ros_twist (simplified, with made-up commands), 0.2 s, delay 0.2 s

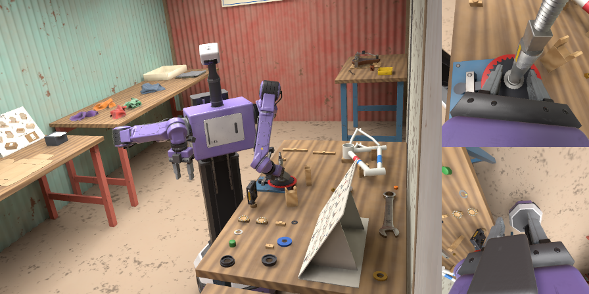R 470 -280 221, 0 0 -100, -61 -80 0, 51. L 357 195 56, -43 63 -64, 83 56 1, 53. Base. Camera 2061 -484 933, -91 21 -35, 27 95 -13

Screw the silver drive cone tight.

right_twist: {linear: {x: 0.000, y: 0.000, z: 0.000}, angular: {x: 0.00, y: 0.00, z: 0.00}}
right_gripper: {position: 0.051}
left_twist: {linear: {x: 0.003, y: 0.000, z: 0.003}, angular: {x: 0.01, y: -0.01, z: 1.41}}
left_gripper: {position: 0.053}
cmd_vel: {linear: {x: 0.000, y: 0.000}, angular: {z: 0.00}}
